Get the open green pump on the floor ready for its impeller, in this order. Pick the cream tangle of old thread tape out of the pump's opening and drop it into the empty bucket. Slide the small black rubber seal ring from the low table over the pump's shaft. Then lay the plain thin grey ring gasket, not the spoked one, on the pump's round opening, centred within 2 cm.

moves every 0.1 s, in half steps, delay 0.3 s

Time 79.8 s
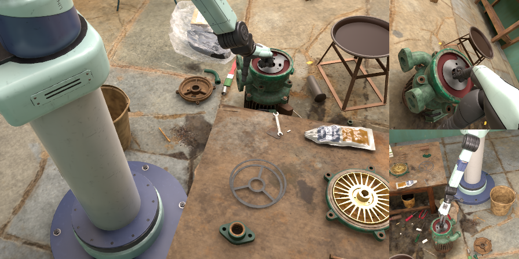C550 R537717497506600493576500565096t515488623i524603625m505606626r490540566l478539560e471581468

Ri498510496m503506499
hold
hold
Ri498510496
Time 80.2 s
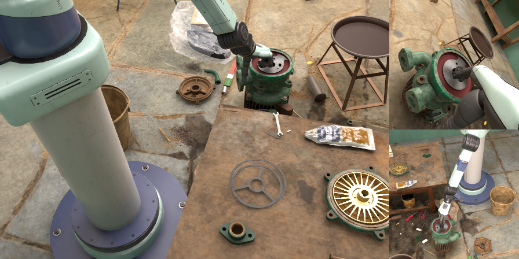C550 R537717496506600493576500565096t515488623i524603625m506606625r490540566l478539560e471581468

Ri497511495
Rm504505499
Ri497510496
Ri497507498
Ri496505498
Ri496504499
hold
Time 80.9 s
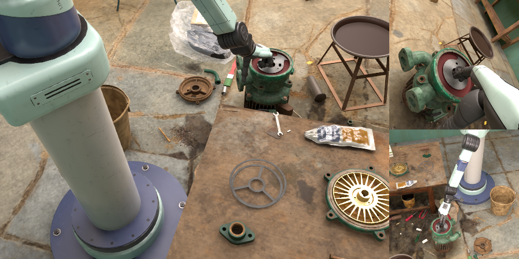C550 R536717496506600493576500565096t515488623i524604624m506607625r490540566l478539560e471581468

Ri497502499
Ri497504498m505505498
Ri497504498
Ri499501500
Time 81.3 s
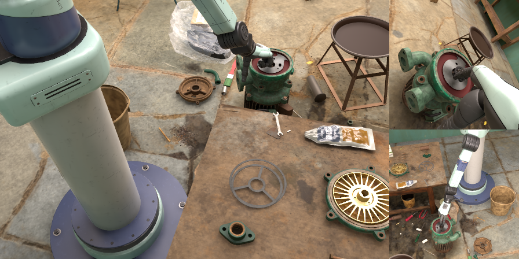C550 R537717496506600493576500565096t515488623i523602625m506606626r490540566l478539560e471581468

Ri500500501
Ri501498501m499500500
Ri502502500m499499501
Rm498499501
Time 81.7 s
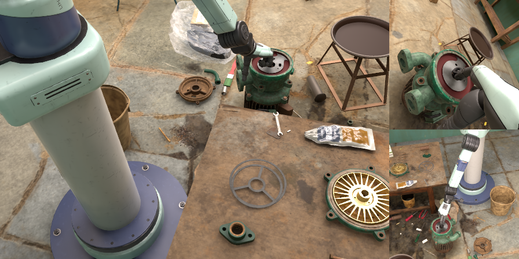C550 R537717497506600493576500565096t515488623i521604624m509609624r490540566l478539560e471581468

Ri502503499m498499501
Rm498498500
hold
Ri500501500
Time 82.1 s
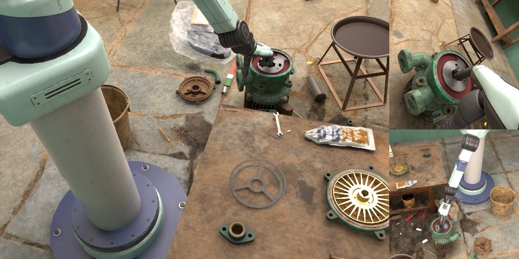C550 R537717497506600493576500565096t515488623i523605625m508608625r490540566l478539560e471581468

hold
hold
hold
R499494498
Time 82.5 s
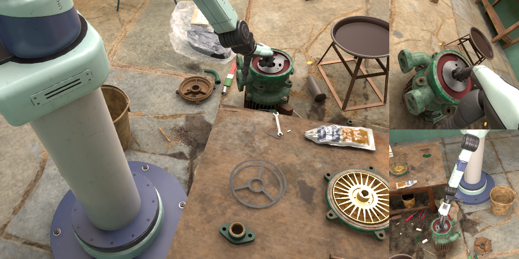C550 R537717497506600493576500565096t515488623i524606624m507606625r490540566l478539560e471581468

R498488494
R498480494
R498474494
R502464499
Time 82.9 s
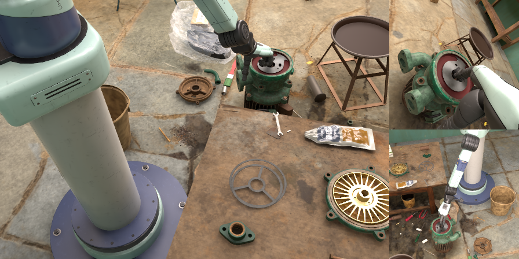C550 R537716497506600493576500565096t515488623i524606624m507606625r490540566l478539560e471581468

R504458499
R507460503
R506470501
hold
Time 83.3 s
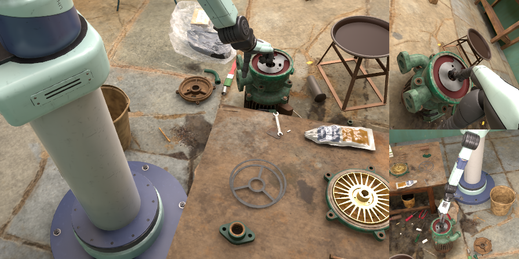C550 R537711496506600493576500565096t515488623i524606624m507606625r490540566l478539560e472576470

hold
hold
hold
Rm500499500
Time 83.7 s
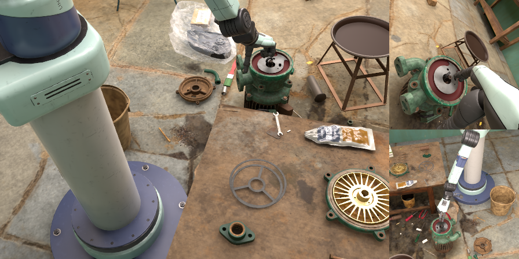C550 R538706497506600493576500565096t515488623i524606624m507606625r490540566l478539560e473570470

Ri497500500m499485500
Ri494500500m498453485
Ri493500499m499445465
Ri494500499m501458453
Ri497500500m502482465
Rm501495483
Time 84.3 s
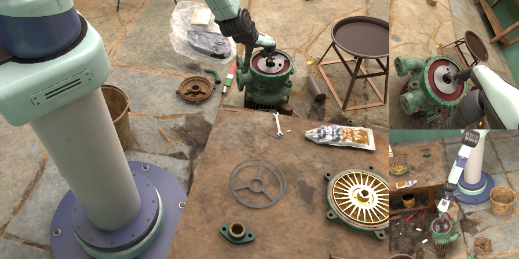C550 R538706497506600493576500565093t515488623i521606624m505586623r490540566l478539560e473570470

Rm500499494
Rm500500498
R501500502t500517502i500489502
R505500507503504501500
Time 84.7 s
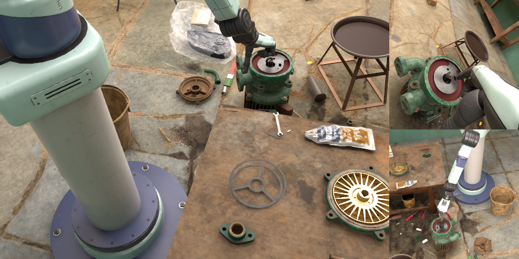C550 R538706497506600493576500565072t515487623i515606624m506544576r490540566l478539560e473570470

R510500510506506501500t500514501i500487501
R515502514510510500500t500509500i500489500
R517502517513512501500t500510500i500490500
R518502519513512501500t500511500i500490500
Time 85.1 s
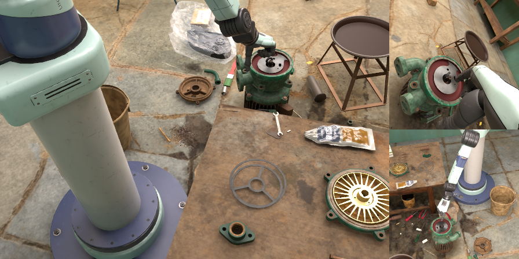C550 R538706497506600493576500565055t515500625i515596626m506544574r490540566l478539560e473570470

R518502519513512501500t500510500i500489500
R519502516511512502500t500508500i500489500
R518504519511512502500t500507499i500492499m500500499r500500499l500500499
R519502521513512501500t500501499i500497499m499500500r501500500l501500500
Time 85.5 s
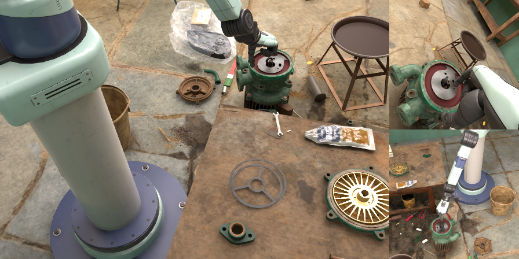C550 R541706500505600500580496560036t515512625i515584626m506544574r490540566l478539560e474572469

R518502519513512501500t501507498i501490498m500500499l501500499
R520502518513514501500t501517496i502480496m500500497r500500498l500500498
R519504516511514502500t500504500i500497500m501500500r499500500l500499500
R518504519513512501500t499494502i498509502m500500502l500500501
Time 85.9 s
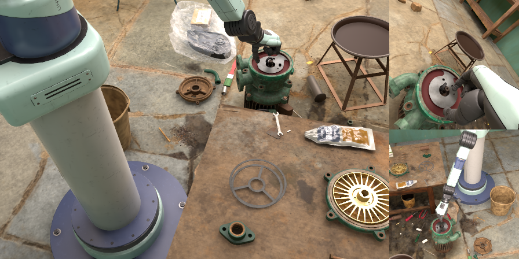C550 R544707504504600507584493553022t515521624i515573625m506544574r490540565l478539559e476575467

R518502519513512501500t499489502i498513502m500500502r500500502
R518502519513512501500i499507501
R517504517511512502500
R515508514511510502500
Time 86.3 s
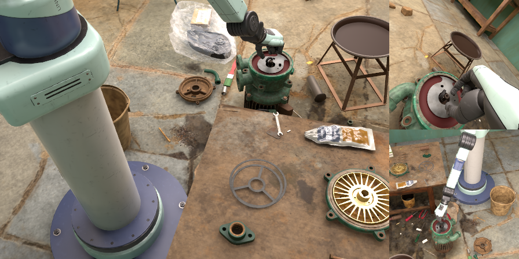C550 R547707508504599514588490546012t515527624i516566625m507544573r490540565l479539559e476578465

R510512510508508502500
R506514508
R502514503
hold
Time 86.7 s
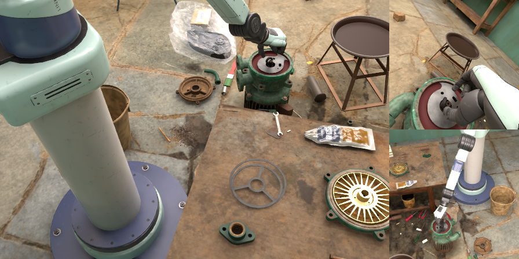C550 R550708511504598521592488538022t515521624i515573626m506544574r490540566l479539560e476582463

R500504500
hold
hold
hold
